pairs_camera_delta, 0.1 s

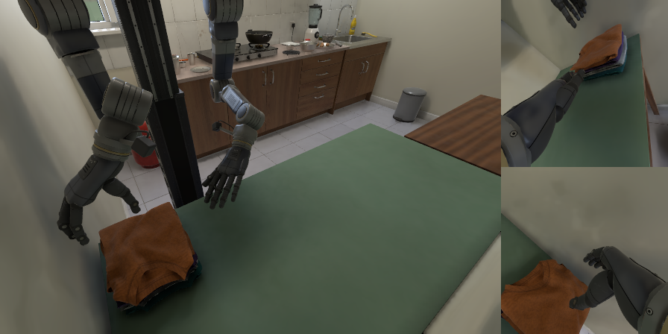R -279 109 454, 4 81 58, -70 44 -56, 85, tips 15 -3 124, 21 97 125, 4 97 126, -13 97 122, -27 97 106. L -69 75 690, -6 90 43, 38 -38 85, 29, tips 55 -104 74, 27 -143 97, 4 -153 102, -18 -145 97, -40 -123 85. Base. Camera 1354, -2 -79 -61

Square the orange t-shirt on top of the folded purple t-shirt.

R: position x=-4 y=-13 z=+2 rotation rx=+1.7 ry=+0.3 rz=-2.1 grip=+7 thumb thumb_x=+0 thumb_y=-4 thumb_z=+0 index index_x=+0 index_y=+4 index_z=+0 middle middle_x=+0 middle_y=+3 middle_z=+0 ring ring_x=+0 ring_y=+3 ring_z=+0 little little_x=-1 little_y=+3 little_z=-2 | L: position x=+0 y=+0 z=+0 grip=-1 thumb thumb_x=+0 thumb_y=+0 thumb_z=+0 index index_x=+0 index_y=+0 index_z=+0 middle middle_x=+0 middle_y=+0 middle_z=+1 ring ring_x=+0 ring_y=+1 ring_z=+1 little little_x=+0 little_y=+1 little_z=+0 | base forward=+0 left=+0 turn_left=+0.0
